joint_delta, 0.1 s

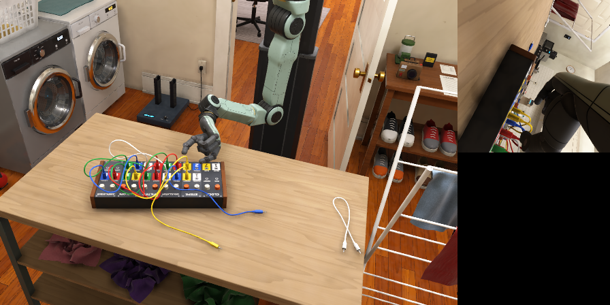R joints 40 -2 120 64 -64 -134, 594 -187 105, 90 -37 -22, 39 92 6, 42, tips 19 14 144, 19 98 145, 8 52 89, -14 48 79. Torso joints 600. Base. Camera 1662 220 993, -77 -20 -60, -30 95 6

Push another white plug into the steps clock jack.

R472500545480479561500t500500500m500500500r500501499
